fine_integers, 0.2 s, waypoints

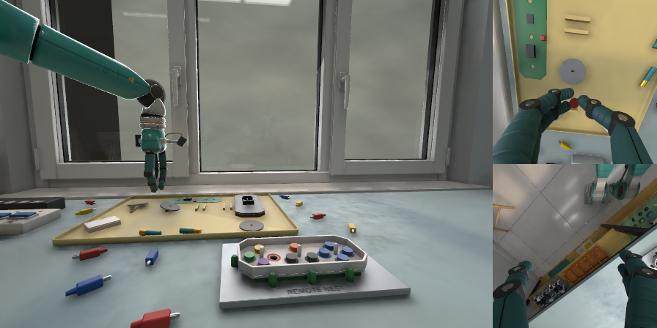R 347 -270 237, 0 0 -100, 0 100 0, 126, tips 0 -75 146, 12 74 147, -12 74 147. L 452 540 75, 1 2 -100, -73 -68 -2, 7, tips 0 13 145, 12 -9 146, -12 -13 147. Base. Head 34 6. Camera 163 52 183, 82 56 -10, 56 -83 0
34661,-26980,23689,-5,31399,-17,12610,0,-7489,14559,1152,7363,14674,-1152,7363,14674,45201,53976,7544,-28623,12464,-59,690,0,1268,14488,1151,-937,14560,-1152,-1325,14656,0,0,0,5984,994

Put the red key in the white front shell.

34675,-26984,23694,2,31391,-12,12610,0,-7487,14560,1152,7360,14675,-1152,7361,14675,43436,37038,7544,-27291,15501,-133,0,0,996,14391,1152,-1081,14554,-1152,-902,14520,44,-18,6,5980,996
